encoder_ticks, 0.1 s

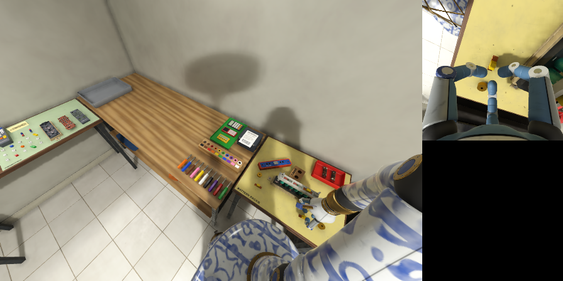R joints -5 21 -19 137 16 24 -26, 363 -65 816, 0 0 -100, 100 -1 0, 22, tips 0 -19 132, 16 9 132, -17 9 132. Torso joints 486. Base. Camera 2 196 1505, 51 38 -77, 59 -81 0
1988,2285,1833,3605,2230,2323,1747,22,0,-19,132,16,9,132,-17,9,132,486,0,0,2048

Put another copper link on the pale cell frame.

1995,2293,1840,3607,2238,2312,1740,22,0,-19,132,16,9,132,-16,9,132,486,0,0,2048
